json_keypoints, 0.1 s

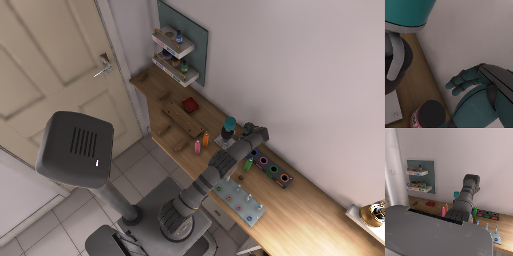R 642 99 107, -10 14 -99, 81 59 0, 65, tips 12 0 105, 18 78 106, 3 78 105. Base. Camera -14 -160 1223, 36 37 -86, 73 -69 1
{"arm": {"points": [654.8, 82.5, 224.8, 608.2, 74.0, 106.7, 676.7, 124.0, 106.5], "thumb": [12.2, 0.5, 104.6], "index": [17.9, 78.2, 105.6], "middle": [3.2, 77.7, 105.0]}, "base": [0.0, 0.0, 0.000]}

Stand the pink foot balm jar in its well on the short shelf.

{"arm": {"points": [658.5, 83.5, 220.0, 611.6, 75.5, 101.9, 680.4, 125.4, 101.8], "thumb": [12.3, 0.5, 104.6], "index": [17.9, 78.4, 105.6], "middle": [3.2, 77.9, 105.0]}, "base": [0.0, 0.1, 0.000]}
